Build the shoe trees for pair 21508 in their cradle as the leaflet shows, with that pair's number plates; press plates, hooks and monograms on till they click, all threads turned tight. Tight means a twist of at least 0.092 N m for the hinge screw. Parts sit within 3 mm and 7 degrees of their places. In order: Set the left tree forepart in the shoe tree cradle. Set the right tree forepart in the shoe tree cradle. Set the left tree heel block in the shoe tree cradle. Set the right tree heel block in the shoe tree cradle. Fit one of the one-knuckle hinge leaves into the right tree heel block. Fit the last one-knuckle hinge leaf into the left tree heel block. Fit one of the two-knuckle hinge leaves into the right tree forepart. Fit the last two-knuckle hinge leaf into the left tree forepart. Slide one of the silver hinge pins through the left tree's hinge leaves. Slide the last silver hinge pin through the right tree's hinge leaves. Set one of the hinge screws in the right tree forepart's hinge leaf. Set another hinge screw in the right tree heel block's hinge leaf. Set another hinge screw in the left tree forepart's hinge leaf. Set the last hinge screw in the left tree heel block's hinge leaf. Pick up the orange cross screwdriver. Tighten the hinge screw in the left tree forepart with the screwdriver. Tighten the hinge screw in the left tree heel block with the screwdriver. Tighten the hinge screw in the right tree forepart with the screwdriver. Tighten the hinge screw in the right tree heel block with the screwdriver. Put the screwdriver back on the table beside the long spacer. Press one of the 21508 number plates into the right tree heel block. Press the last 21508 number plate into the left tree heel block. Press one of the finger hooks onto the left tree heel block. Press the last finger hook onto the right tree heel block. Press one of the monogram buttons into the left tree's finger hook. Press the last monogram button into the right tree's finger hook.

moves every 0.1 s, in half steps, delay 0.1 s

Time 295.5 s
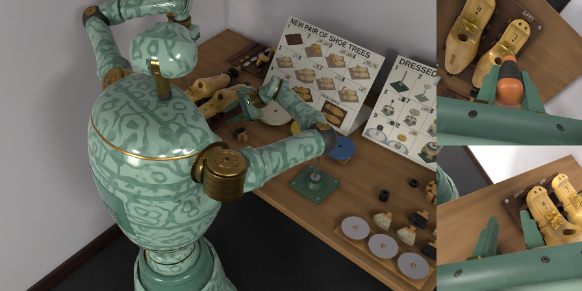C545 R491757542423562513472448581033e557715467 L455728589500600500404500529029e384683587

L499510499500496500500
hold
hold
L499502499500548500500
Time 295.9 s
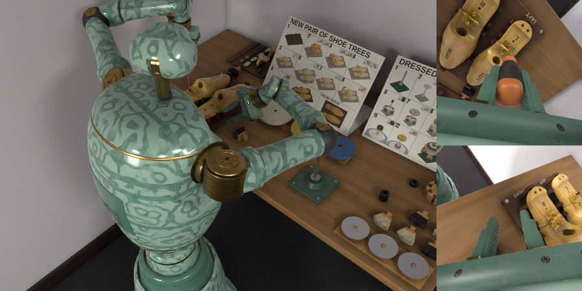C545 R491757542423562513472448581033e557715467 L455729589500600500403499525029e384684587

L499502499500596500500
L499502499500620500500
L500502497500622500500
L500502497500622500500
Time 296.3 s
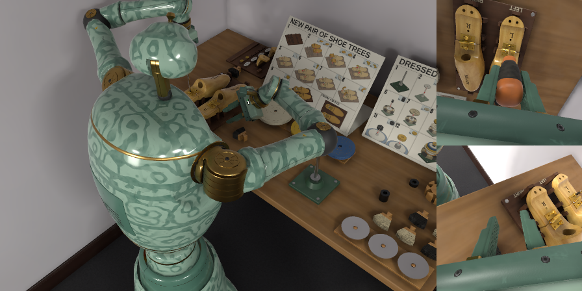C545 R491757542423562513472448581033e557715467 L455729589500600500438500578029e384686587

L500502497500622500500
L499502499500622500500
L499502499500622500500
L499502499499622501500e500502500
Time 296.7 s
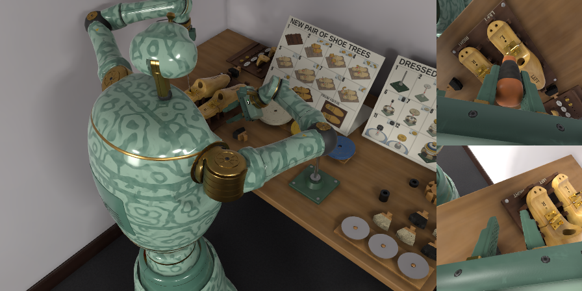C545 R491757542423562513472448581033e557715467 L455729589500600501521499598029e385689588

L500502500499622501500
L499502499500620500500
L499502499500620500500
L499502499500622500500
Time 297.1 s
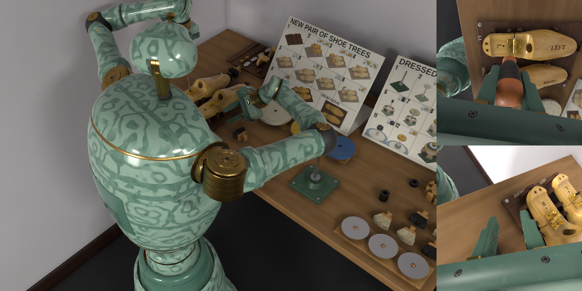C545 R491757542423562513472448581033e557715467 L455729589500600501588500547029e385690588

L501502499499620501500
L501502499499620501500
L499502499500620500500
L499502499499620499500
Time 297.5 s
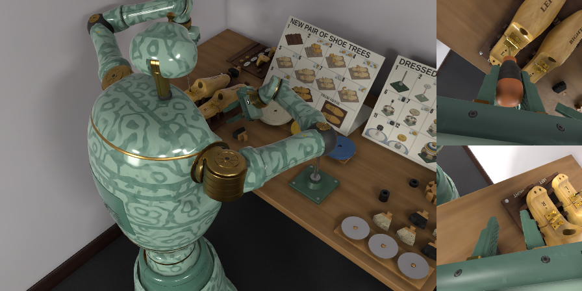C545 R491757542423562513472448581033e557715467 L455729589499600501593501462029e386692589

L499502499497620500500
L501502499499620501500e503506503
L501502499499620501500
L500502497500620500500
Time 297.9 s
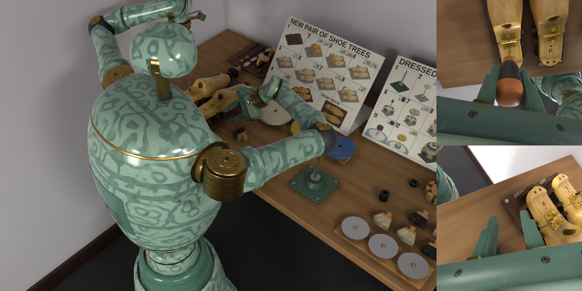C545 R491757542423562513472448581033e557715467 L455729589499600501531501405029e386694589

L499502499499612499500
L499502499497572500500
L500502500497528500500
L500502497
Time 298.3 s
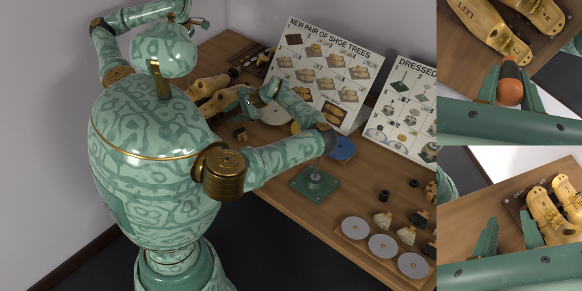C545 R491757542423562513472448581033e557715467 L455729589500600501468501405029e386696590

hold
L500500497500498500500
L500494497499484499500
L500488497499466499500
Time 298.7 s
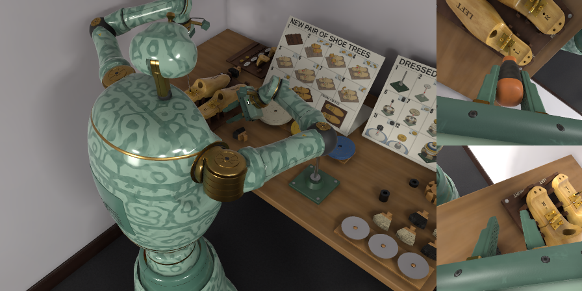C545 R491757542423562513472448581033e557715467 L455729589499600501469501405029e387696590

L499488499500432500500
Re500500500 L499492499500402500500e497484497
L500496500500386500500e496486496
L497498500500384500500
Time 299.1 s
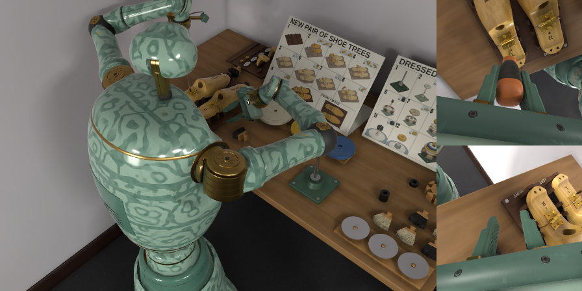C545 R491757542423562513472448581033e557715467 L455728589500600500524500403029e386694590

L499498499500386500500
L499498499500386500500
L499498499500384500500
L499498499500384500500
